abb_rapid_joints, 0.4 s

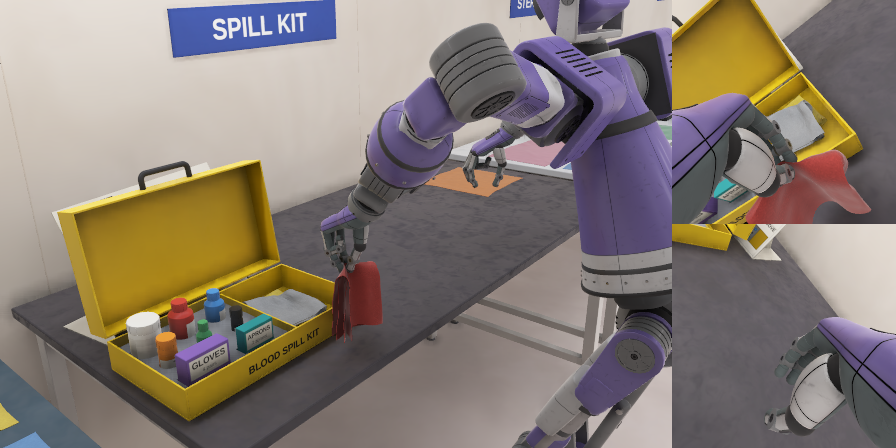R joints 91 82 -90 135 58 -44 28, 380 -214 172, 1 0 -100, 83 56 1, 36, tips 15 22 124, 24 72 125, 6 73 125, -10 40 66. L joints 52 115 -70 135 36 -24 65, 311 390 168, 0 0 -100, -100 1 0, 0, tips 14 -43 122, 23 -56 124, 5 -55 124, -10 -43 56. Torso joints 482. Base. Camera -418 1183 649, 65 -68 -35, -73 -68 -4
T_ROB_R: MoveAbsJ [90.8,82.2,-90.1,134.8,58.0,-44.4,28.3], vmax, fine, tool0;
T_ROB_R: g_MoveTo 35.8;
T_ROB_R: Set_thumb [14.9,21.6,124.3];
T_ROB_R: Set_index [23.6,72.1,125.3];
T_ROB_R: Set_middle [6.0,72.7,125.0];
T_ROB_R: Set_ring [-9.9,40.0,65.6];
T_ROB_L: MoveAbsJ [52.0,114.6,-69.9,135.4,36.2,-23.7,64.5], vmax, fine, tool0;
T_ROB_L: g_MoveTo 0.0;
T_ROB_L: Set_thumb [14.5,-43.3,122.1];
T_ROB_L: Set_index [22.9,-55.8,124.3];
T_ROB_L: Set_middle [5.4,-55.3,124.1];
T_ROB_L: Set_ring [-10.2,-43.2,56.0];
Set_torso [482.4];
Set_base [0.0,0.0,0.0];

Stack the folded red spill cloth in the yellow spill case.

T_ROB_R: MoveAbsJ [90.8,82.2,-90.1,134.8,58.1,-44.3,28.3], vmax, fine, tool0;
T_ROB_R: g_MoveTo 35.7;
T_ROB_R: Set_thumb [15.0,21.6,124.3];
T_ROB_R: Set_index [23.6,72.7,125.3];
T_ROB_R: Set_ring [-9.9,39.9,65.5];
T_ROB_L: MoveAbsJ [52.0,114.6,-69.9,135.4,36.2,-23.8,64.6], vmax, fine, tool0;
T_ROB_L: Set_thumb [18.1,-65.3,111.1];
T_ROB_L: Set_index [20.9,-44.7,119.7];
T_ROB_L: Set_middle [5.3,-44.6,118.8];
T_ROB_L: Set_ring [-10.1,-42.4,55.7];
Set_base [0.0,12.8,0.0];
